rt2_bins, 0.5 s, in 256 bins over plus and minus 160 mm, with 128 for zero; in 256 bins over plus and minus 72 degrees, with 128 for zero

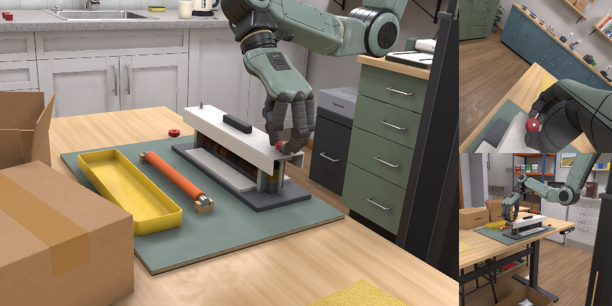R 454 281 130, 0 0 -100, -37 93 0, 25, tips 19 34 148, 30 78 149, 8 77 149, -13 52 68. Base. Camera 714 1079 421, -19 -91 -36, -98 18 5

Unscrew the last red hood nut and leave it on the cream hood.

0 128 128 128 127 129 51 183 128 123 128 128 130 129 128 131 129 128 126 132 128 128 128
